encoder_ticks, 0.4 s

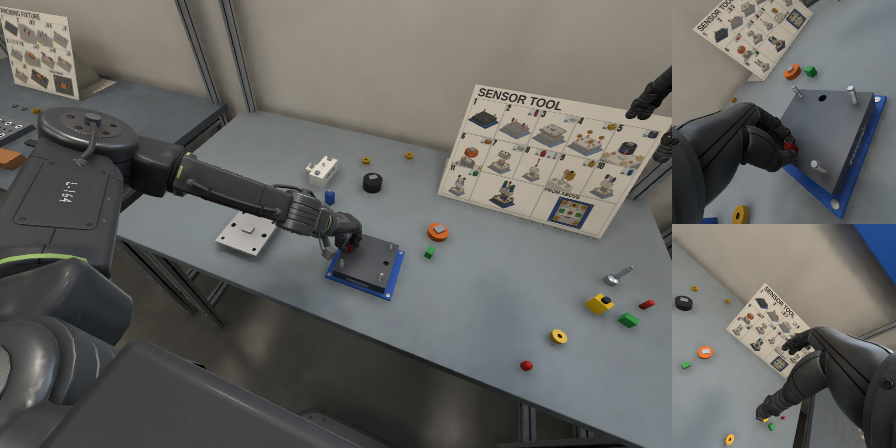R joints 126 51 -99 104 -93 81 -126, 532 -204 413, 0 0 -100, 100 0 0, 81, tips 13 -8 104, 20 84 105, 5 87 105, -9 33 56, -18 33 51. L joints 90 51 -122 114 35 -32 67, 487 141 52, 1 -7 -100, -86 50 -4, 4, tips 13 -29 104, 20 -48 106, 5 -44 104, -9 -36 47, -19 -35 43. Torso joints 750. Base. Head 22 50. Camera 125 29 595, 59 24 -77, 37 -93 0
3484,2628,918,3233,990,2964,609,81,13,-8,104,20,84,105,5,87,105,-9,33,56,-18,33,51,3069,2627,656,3347,2443,1679,2813,4,13,-29,104,20,-48,106,5,-44,104,-9,-36,47,-19,-35,43,750,0,0,2048,2295,2621

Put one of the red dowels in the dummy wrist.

3446,2720,851,3246,923,2896,587,45,13,12,105,20,64,106,5,66,105,-9,33,56,-18,33,51,3075,2627,654,3349,2450,1679,2810,10,13,-27,104,20,-51,106,5,-47,104,-9,-36,47,-18,-35,43,748,0,0,2048,2295,2621
